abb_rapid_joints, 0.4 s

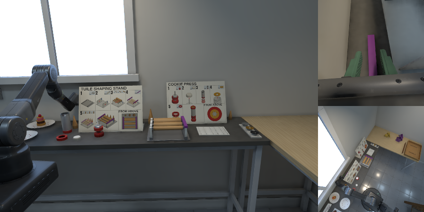R joints -10 71 55 -57 71 -59, 764 -95 50, 9 -78 -61, -99 -12 0, 35. Torso joints 480. Base. Camera -598 -701 496, 96 12 -26, 12 -99 -2
MoveAbsJ [-9.6,71.1,54.8,-56.7,70.7,-58.9], vmax, fine, tool0;
g_MoveTo 34.9;
Set_torso [480.1];
Set_base [0.0,0.0,0.0];

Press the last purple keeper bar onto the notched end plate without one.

MoveAbsJ [-9.6,72.9,54.4,-56.8,70.2,-57.5], vmax, fine, tool0;
Set_base [0.0,0.1,0.0];
